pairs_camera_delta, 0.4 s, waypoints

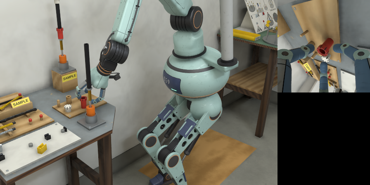R -212 12 1351, -52 63 58, 1 68 -73, 45, tips 0 -31 147, 27 15 146, -26 15 146. Camera 669, 0 -90 -44

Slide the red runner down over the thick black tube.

position x=-12 y=+13 z=+11 rotation rx=-0.1 ry=-0.1 rz=+0.0 grip=-15 thumb thumb_x=+0 thumb_y=+9 thumb_z=+0 index index_x=-7 index_y=-4 index_z=+0 middle middle_x=+7 middle_y=-3 middle_z=+0
